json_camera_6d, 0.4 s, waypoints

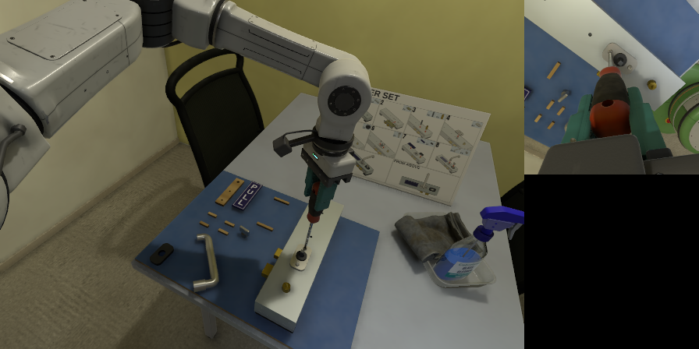R 109 45 578, -6 76 65, 38 62 -69, 32. Base. Camera 1415, 6 -76 -65
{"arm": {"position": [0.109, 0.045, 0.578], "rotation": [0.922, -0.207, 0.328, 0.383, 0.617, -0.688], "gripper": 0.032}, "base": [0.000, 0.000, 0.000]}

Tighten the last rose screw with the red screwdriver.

{"arm": {"position": [0.109, 0.046, 0.585], "rotation": [0.843, 0.386, -0.374, -0.535, 0.525, -0.662], "gripper": 0.022}, "base": [0.000, 0.000, 0.000]}
